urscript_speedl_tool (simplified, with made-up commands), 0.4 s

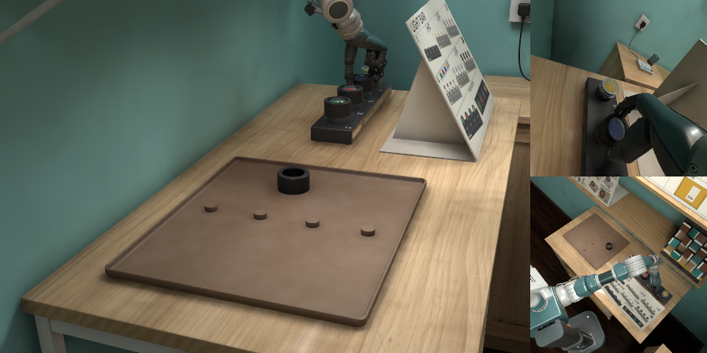R 220 416 1557, 0 100 0, 80 0 60, 62, tips 13 6 124, 25 84 126, 7 84 126, -10 42 56, -22 41 51. Base. Camera 494, -1 39 92, 100 3 0

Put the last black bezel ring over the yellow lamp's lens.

speedl(in_tool([0.002, 0.000, -0.011, 0.00, 0.00, 0.00]), a=5)
rq_move(78)
set_thumb([0.004, 0.006, 0.000])
set_index([0.000, 0.000, 0.000])
set_middle([-0.002, 0.000, 0.000])
set_ring([0.000, -0.001, 0.011])
set_little([0.001, -0.003, 0.011])
set_base([0.000, 0.000, 0.000])
